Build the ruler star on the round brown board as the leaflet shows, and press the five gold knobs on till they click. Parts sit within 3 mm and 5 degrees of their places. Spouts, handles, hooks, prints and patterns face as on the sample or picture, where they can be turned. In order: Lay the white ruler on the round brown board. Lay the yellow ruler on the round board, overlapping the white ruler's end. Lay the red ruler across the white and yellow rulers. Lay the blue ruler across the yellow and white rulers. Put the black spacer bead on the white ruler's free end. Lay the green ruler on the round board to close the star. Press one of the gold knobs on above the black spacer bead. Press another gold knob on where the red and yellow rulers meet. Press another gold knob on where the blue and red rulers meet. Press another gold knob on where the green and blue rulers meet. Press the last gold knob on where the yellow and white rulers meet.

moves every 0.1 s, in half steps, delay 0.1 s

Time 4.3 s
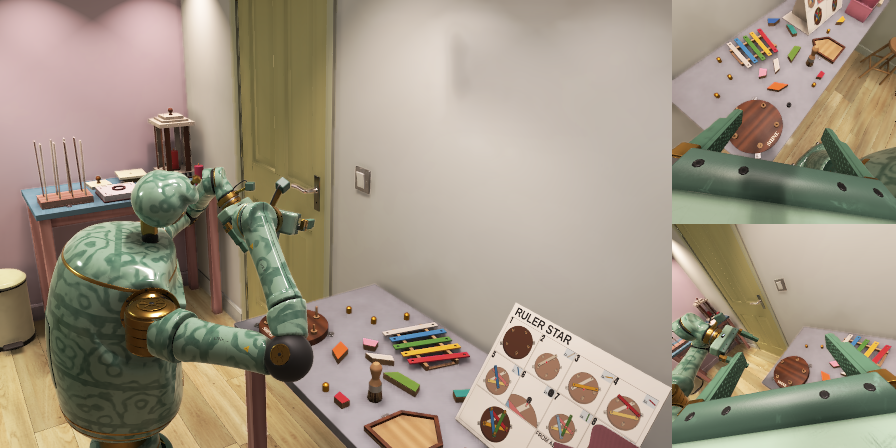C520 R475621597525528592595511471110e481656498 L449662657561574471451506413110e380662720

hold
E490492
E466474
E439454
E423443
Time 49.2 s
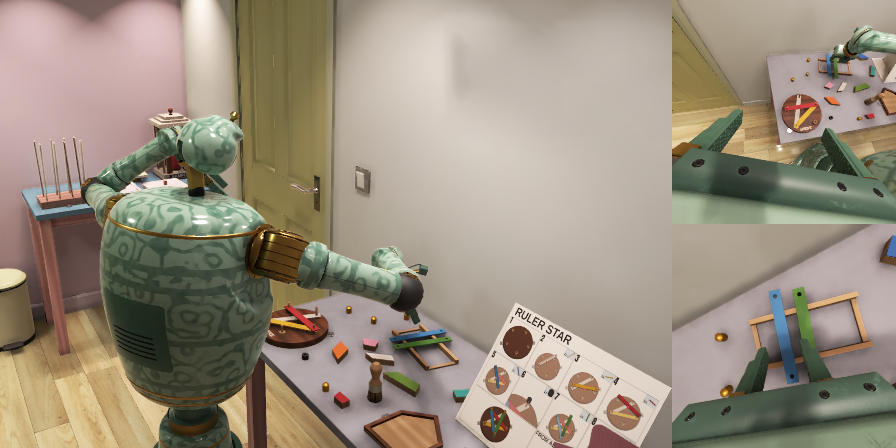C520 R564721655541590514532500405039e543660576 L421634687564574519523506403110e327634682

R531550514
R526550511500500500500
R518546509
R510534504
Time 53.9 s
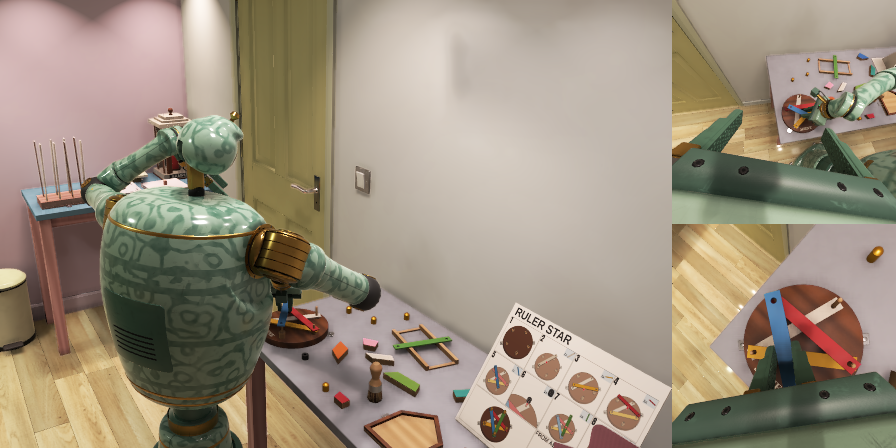C520 R466723671503590543600500494021e521673601 L421634687564574519523506403110e327634682

R501510517
R503514511
R502520504
R500522500
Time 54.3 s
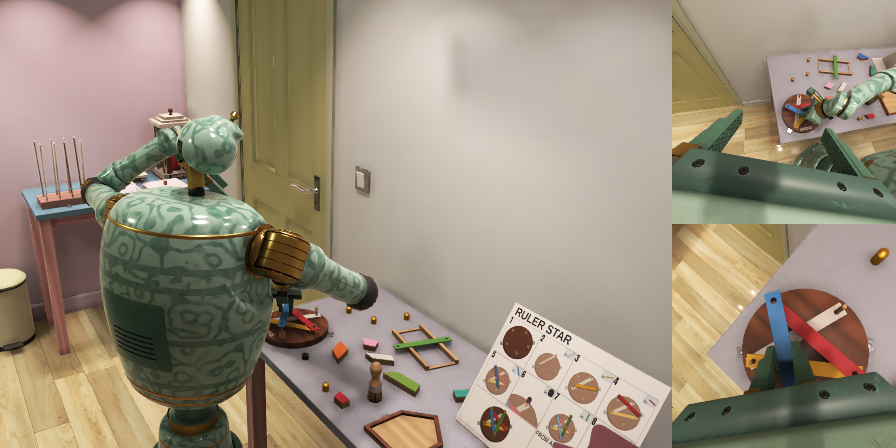C520 R467726674503590543600500493021e519673602 L421634687564574519523506403110e327634682

R498522499
R498520499
R500516500
R501508498
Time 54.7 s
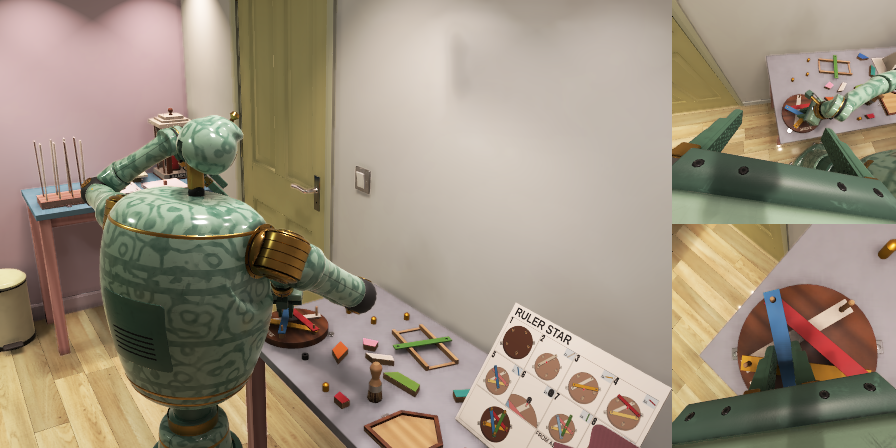C520 R467730674503590543600500493021e518675601 L421634687564574519523506403110e327634682

hold
hold
hold
R500500500501500498511
hold
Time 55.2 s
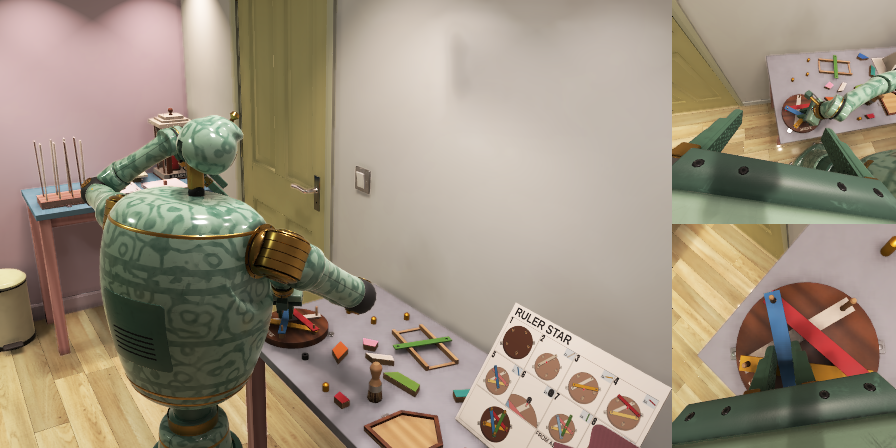C520 R467731674503590543600500493021e518675601 L421634687564574519523506403110e327634682

hold
hold
R500490500
R500476500
R502452497
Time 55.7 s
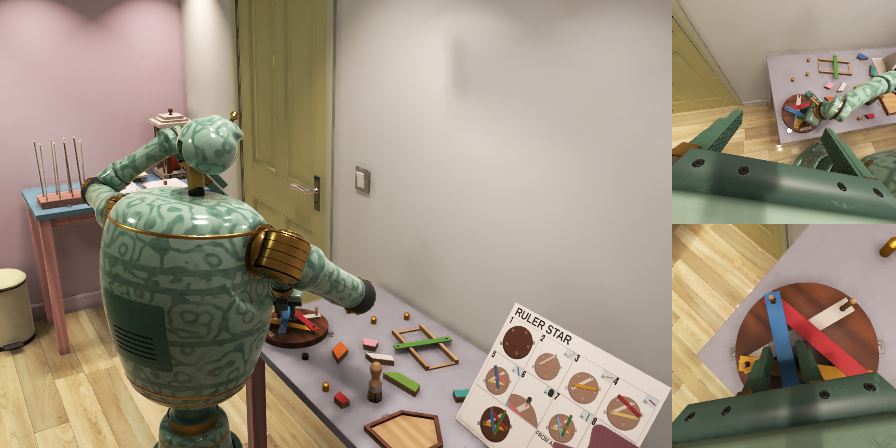C520 R467730674504590543600499493032e518675602 L421634687564574519523506403110e327634682

R505428489500498500500
R514424466500488500504
R525444436497476501500e558476456
R537470410497468501500
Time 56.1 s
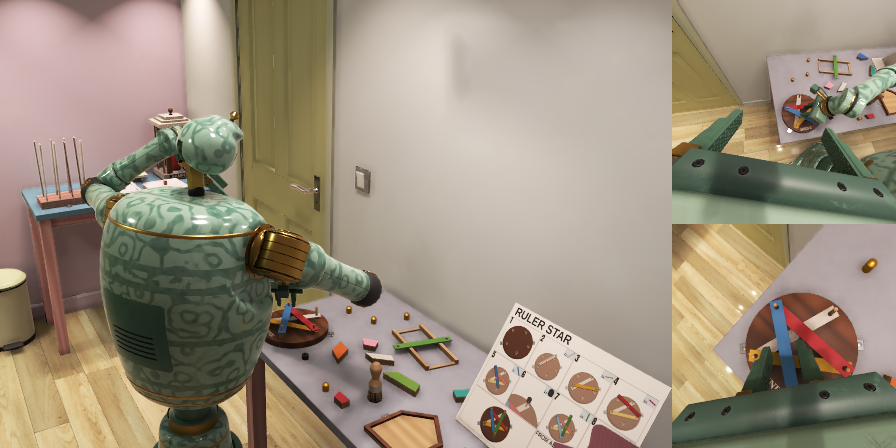C520 R468717671502590544600499497036e523670602 L421634687564574519522506403110e327634682

R539490397497464501500
R540498393496464500500
R541502391496462500500
R542510394496462500500
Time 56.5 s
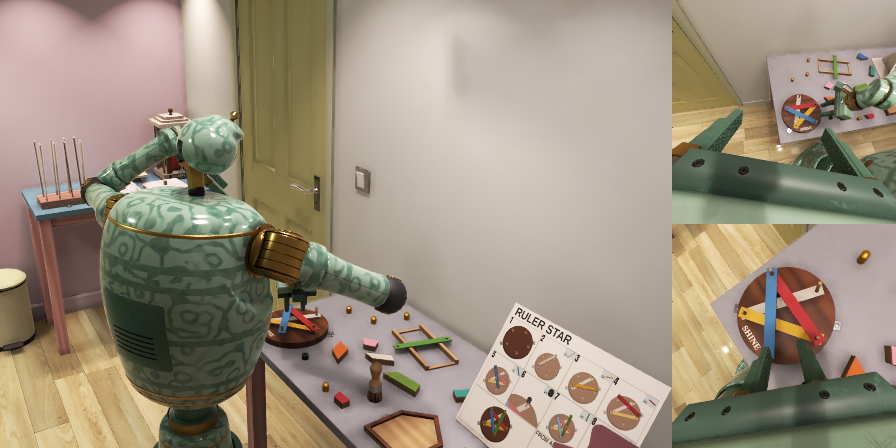C520 R476713652492591541598500521036e537666584 L422634687564574519522506403110e327634681

R538524399496464500500
R529542422496474500500
R516564456498486499500
R506566483500494500500
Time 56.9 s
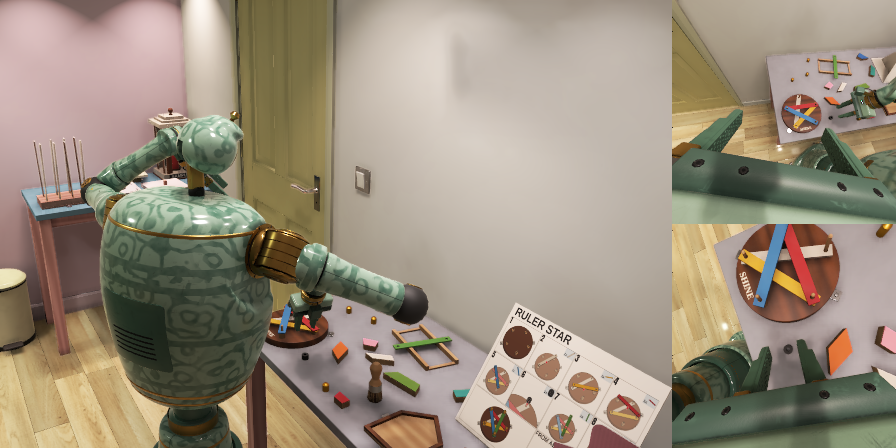C520 R483718632483592536590500544036e545661563 L422634687564574519522506403110e327634681

R501548494
R499526497
hold
hold
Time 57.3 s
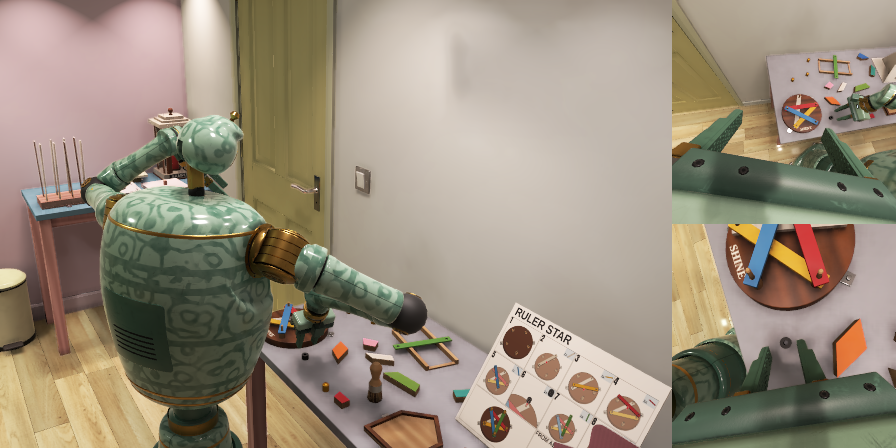C520 R484729629482592535589500546036e543665559 L422634687564574519523506403110e327634682

hold
hold
hold
R499510506500500500496
R497520512
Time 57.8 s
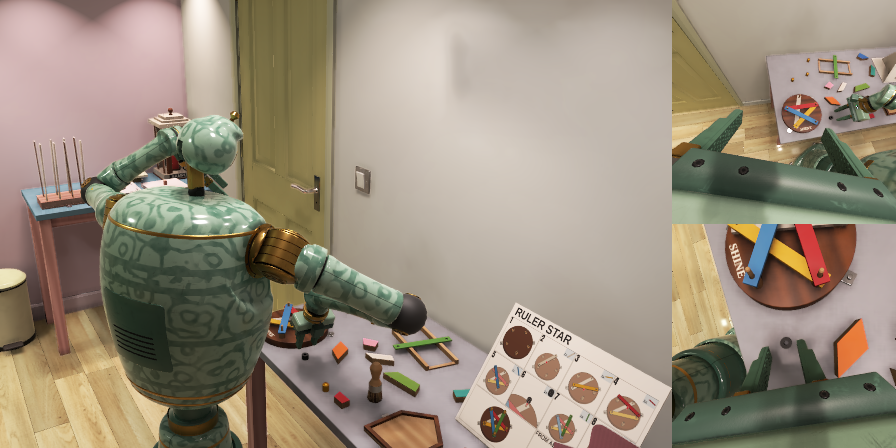C520 R484729630482592535589500546035e543665559 L422634687564574519522506403110e327634682

R498532515
R497536512
R498530508
R499520502
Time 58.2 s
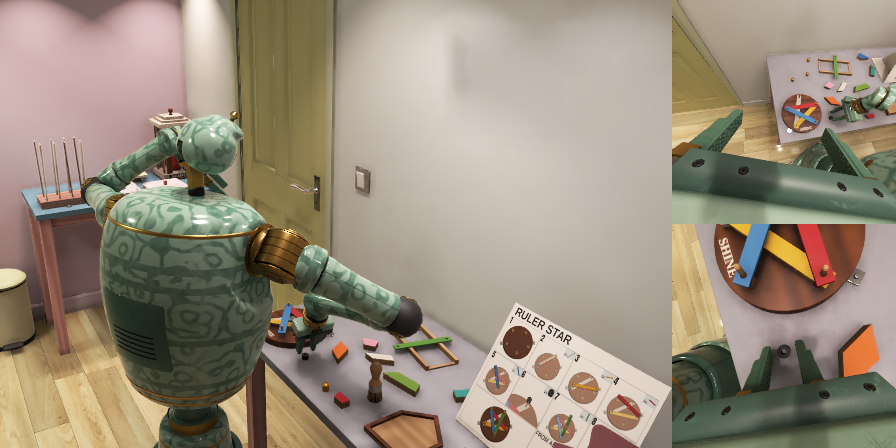C520 R483736632482592535589500546032e541668561 L421634687564574519523506403110e327634682

R498510499
hold
hold
R501498498498500499468
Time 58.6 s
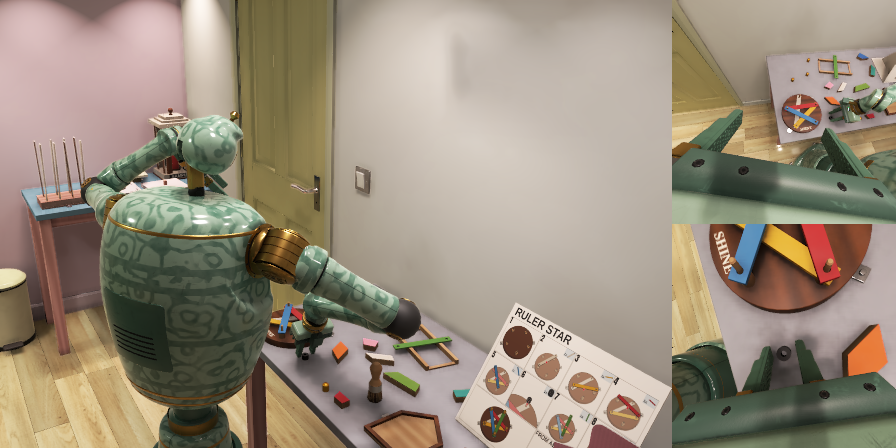C520 R483738633482592535589500546032e541670561 L421634687564574519523506403110e327634682

hold
R500500500
hold
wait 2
R500484500
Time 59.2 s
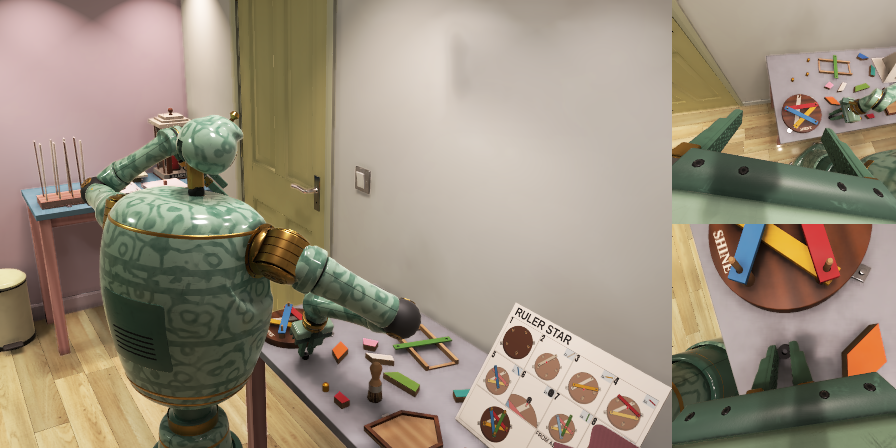C520 R483738632482592534589500546017e541670562 L421634687564574519523506403110e327634681

R500464500
R502434501
R501412506500502500500
R503406525500508500500
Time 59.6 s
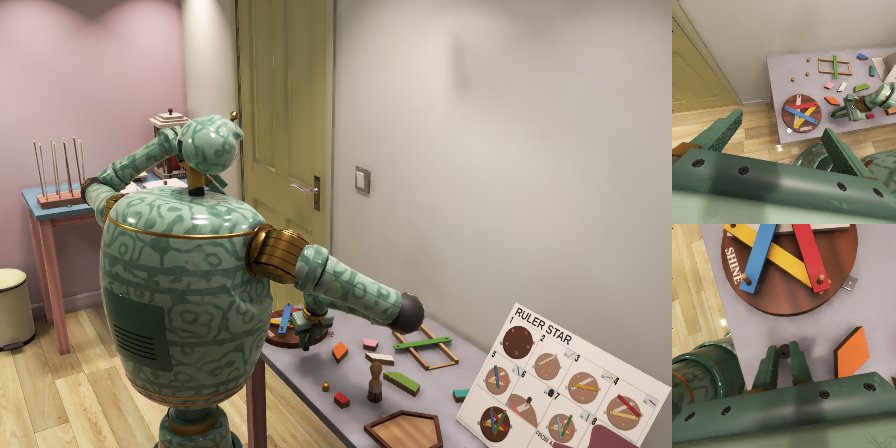C520 R484728633482592535589500546017e542666562 L422634687564574519523506403110e327634682

R506416551500518500500
R508446578499530502500
R511478596500536500500
R513496604500538500500
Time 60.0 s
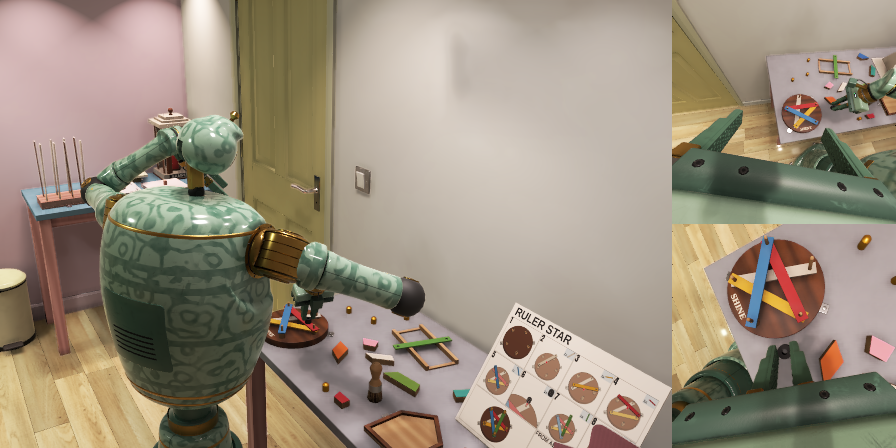C520 R485714645487592537595501531017e544661572 L421634687564574519523506403110e327634682

R513498604501540498500
R514498603501540498500
R513500602503540499500
R512516584503534499500
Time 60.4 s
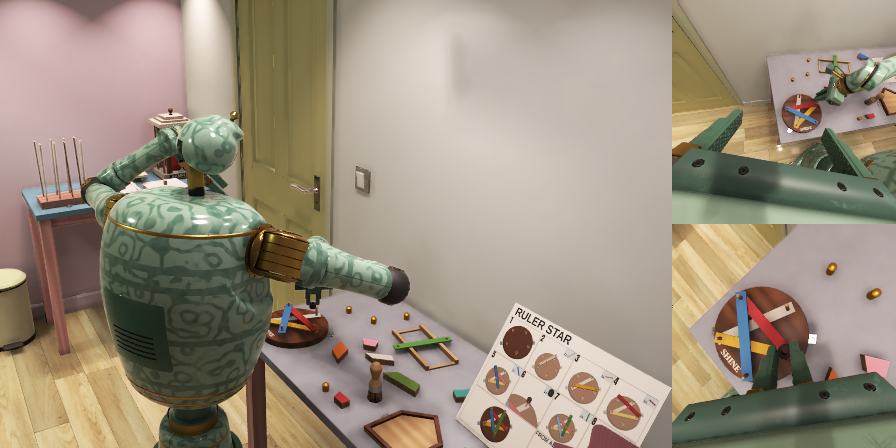C520 R488713667499592538600500503017e537662589 L421634687564574519523506403110e327634682

R509530566503526499500
R506536536501514498500
R502530513500506500500
R500518500
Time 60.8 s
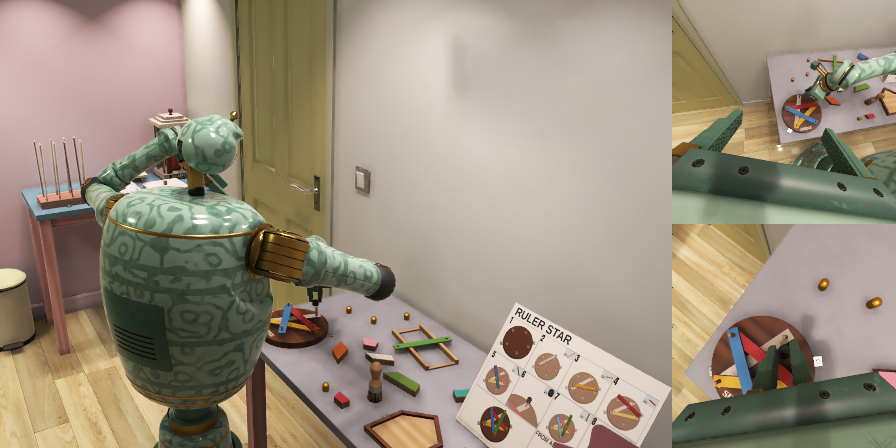C520 R490719679505592539599500487017e529664599 L421634687564574519523506403110e327634682

hold
hold
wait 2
R500502507
R502504515
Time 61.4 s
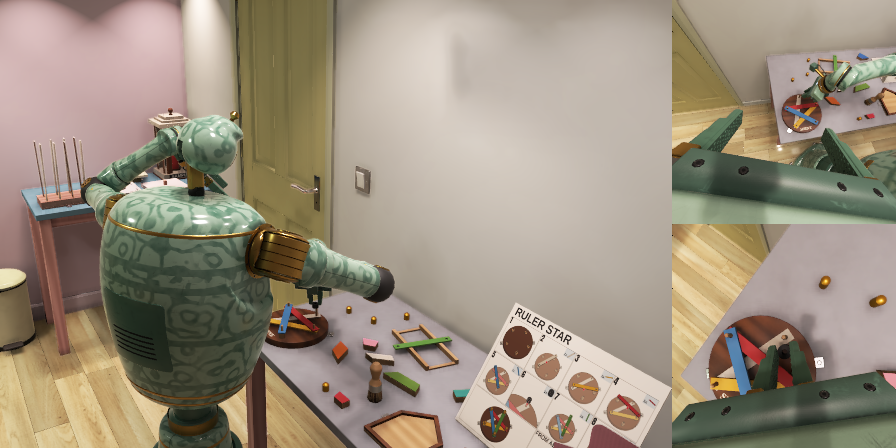C520 R490720678505592539599500487017e529665598 L421634687564574519523506403110e327634682

R502506520
R502508520
R501514514
R500520507
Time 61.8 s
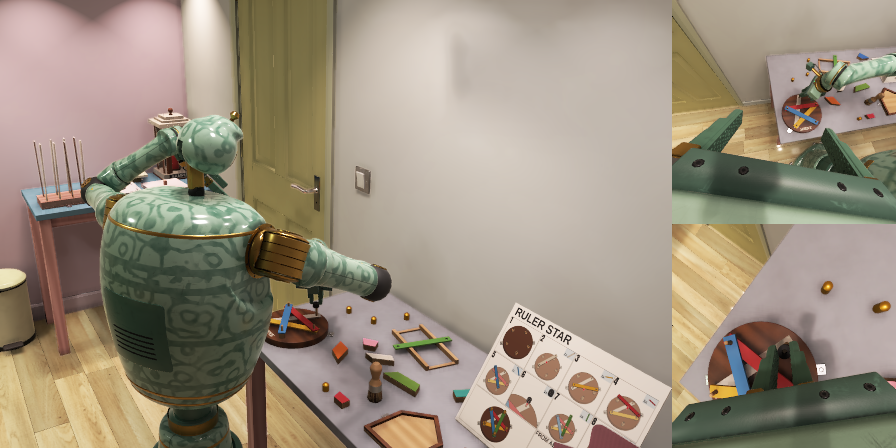C520 R490722682505592538599500487017e527665601 L421634687564574519523506403110e327634682

R500528500
R500528500
R498524499
R498524499
